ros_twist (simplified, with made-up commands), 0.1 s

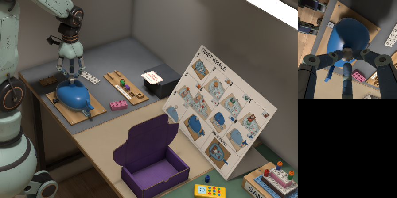R 264 92 135, -1 1 -100, 100 -1 -1, 20, tips 0 -17 146, 17 10 146, -16 9 146. Base. Camera -413 -1255 1204, 49 62 -62, 81 -58 6

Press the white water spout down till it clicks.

twist: {linear: {x: 0.000, y: 0.000, z: 0.000}, angular: {x: 0.00, y: 0.00, z: 0.00}}
gripper: {position: 0.013}
thumb: {thumb_x: 0.000, thumb_y: 0.012, thumb_z: 0.000}
index: {index_x: 0.000, index_y: 0.000, index_z: 0.000}
middle: {middle_x: 0.010, middle_y: -0.005, middle_z: 0.000}
cmd_vel: {linear: {x: 0.000, y: 0.000}, angular: {z: 0.00}}
